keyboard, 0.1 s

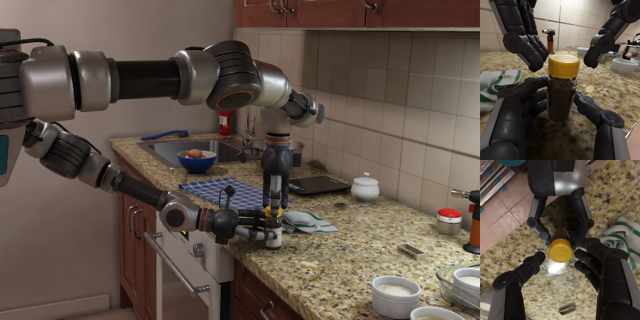R 97 401 1292, 0 100 0, 8 0 100, 47, tips 0 -33 145, 23 31 147, 0 31 147, -23 31 147. L 89 468 1294, 99 12 -9, -10 0 -100, 36, tips 0 28 144, 23 -25 146, 0 -26 147, -23 -26 147. Camera 511, 1 22 98, 100 -3 0

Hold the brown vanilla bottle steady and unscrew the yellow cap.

R> f3 x8 thumb 0 3 0 index 0 -2 0 middle 0 -2 0 ring 0 -2 0 L> x15
